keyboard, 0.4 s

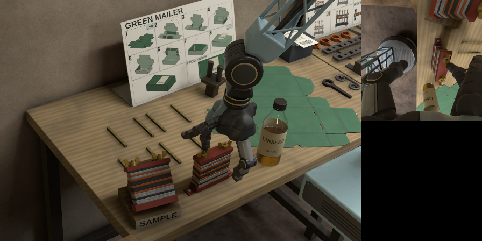R 182 897 1046, -1 100 1, -59 -1 81, 98, tips 0 -47 174, 30 122 160, 0 74 175, -30 125 157. Base. Camera 1030, 5 60 80, 100 -8 0

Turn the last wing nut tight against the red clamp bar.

> a25 r9 w35 x91 thumb 0 26 -7 index 0 -12 10 middle 0 -29 -8 ring 0 -11 9 B -1 0 0.1
